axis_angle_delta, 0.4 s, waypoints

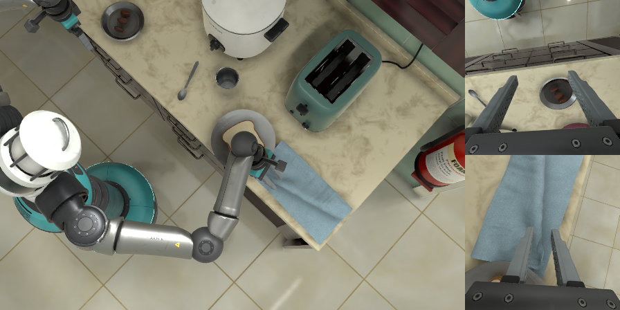R 470 -407 859, 12 -50 -86, -97 -26 2, 27. L 334 266 988, 0 0 -100, 0 100 0, 80. Camera 239 -454 2188, 14 14 -98, 72 -69 1

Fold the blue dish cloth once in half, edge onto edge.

right position: 5.5 -15.0 -0.1; rotation: -0.85 -0.24 0.47 15.9
left position: 0.0 0.0 0.0
